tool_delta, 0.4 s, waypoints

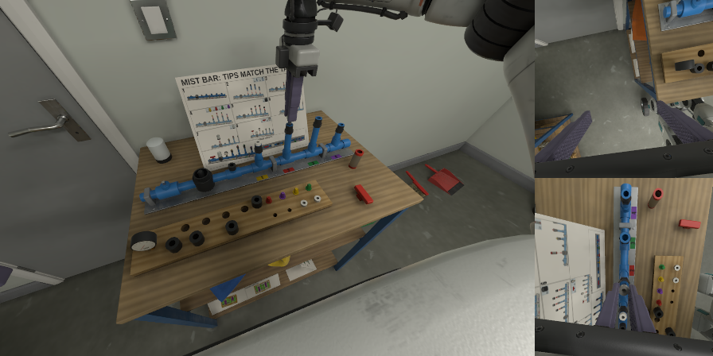R 65 260 467, 0 100 0, 24 0 -97, 18. L -444 276 39, 0 100 0, 95 0 31, 128. Base. Head -18 49. Camera 466, 0 75 66, 100 0 0

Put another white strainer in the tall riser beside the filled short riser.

R500500510500500500482 L500500500
